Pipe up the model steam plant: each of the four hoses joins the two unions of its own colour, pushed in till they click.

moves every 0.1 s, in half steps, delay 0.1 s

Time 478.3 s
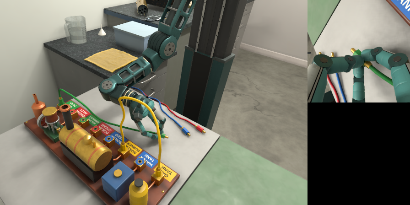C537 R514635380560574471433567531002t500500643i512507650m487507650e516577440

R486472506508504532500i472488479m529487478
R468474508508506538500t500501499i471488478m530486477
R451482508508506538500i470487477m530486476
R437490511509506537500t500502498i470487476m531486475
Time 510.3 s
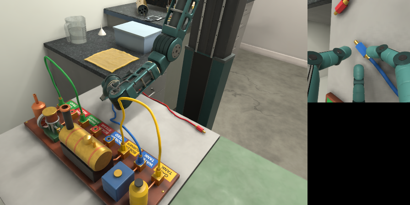C537 R460636442476572565525569432029t500477652i520511652m480511652e518576435

hold
R497502509
R496506516
R495512517
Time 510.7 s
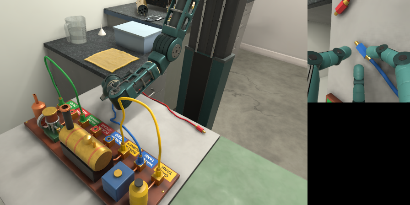C537 R459637444476572565525569433029t500477652i520511652m480511652e518576436

R495516514
R496518510
R499516504
R501512501
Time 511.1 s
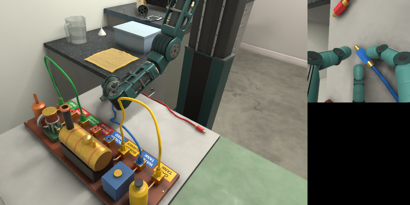C537 R458640446476572565525569433029t500477652i520511652m480511652e516576435

R501508501
hold
hold
R500502500t500502500i498499500m502499500
R500504500t500508500i493496500m507496500
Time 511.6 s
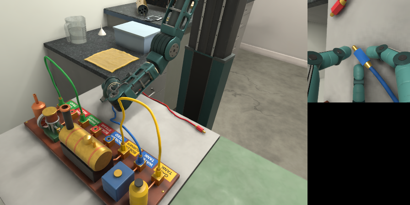C537 R458641446476572565525569432028t500477652i519511652m481511652e516575435

R500504500i494497500m506497500
Rt500508496i490494495m510494495
Rt500514491i479488486m521488486
Rt500522485i468482474m532482474
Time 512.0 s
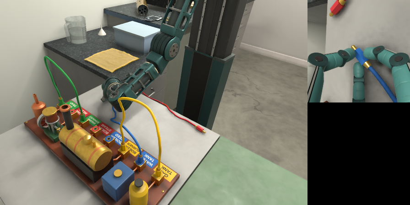C537 R459641446476572565525569432014t500487650i515508652m485508652e516575435

Rt500519487i467481472m533481472
R500502500t500510493
Rt500506497
Rt500504498i468482472
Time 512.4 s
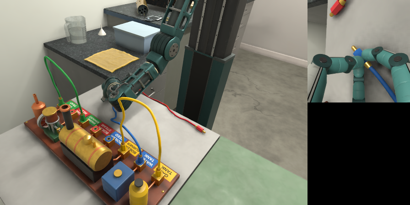C537 R458641446476572565525570433003t500501641i512507650m488507650e516575435

R500502500
R500500500t500502499i470483475m529484476
R500496500i470484475m529484476
R500490500t500502500i470484475m529484476
R500482500i470484475m529484476
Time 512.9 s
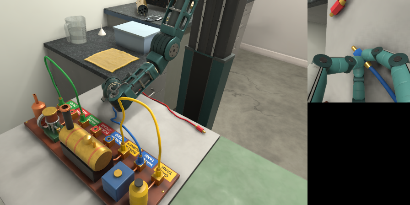C537 R458641446476572565525569432002t500501641i512507650m488507650e517576435

R500478500t500501500i470484475m529485476
R500476500t500502499i469484474m530484475
R500478500i469483473m531484474
Rt500503499i468483472m532484473
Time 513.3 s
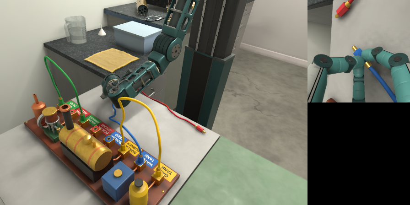C537 R458636446476572565525569432002t500501642i512507650m488507650e519577438

R500496500i467483472m532484473
Ri467483472m532484473
Ri467483471m532484472
Rt500502499i467483471m532484472
R500494500491500497500i467483471m533484472
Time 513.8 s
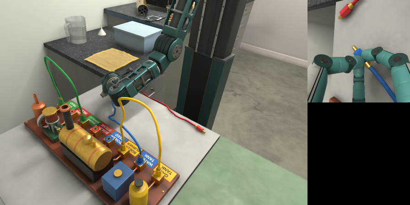C537 R458635446476572565525569433002t500501642i512507650m488507650e519577438

R500486497483500495500i467484471m533484472
R500478489473498491500i467484471m533485472
R500472477466498489500i467484471m533485472
R499474460463498489500i466484471m533485472
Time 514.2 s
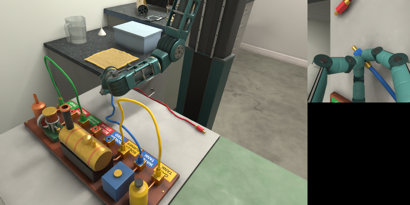C537 R458631443480584551529554421002t500501642i512507650m488507650e523580443

R499480441463498489500t500501500i466484471m533485472
R500486428463496487500i466484471m533485472
R500492422463496487500i466484471m533485472
R501494421463496487500i466484470m533485471
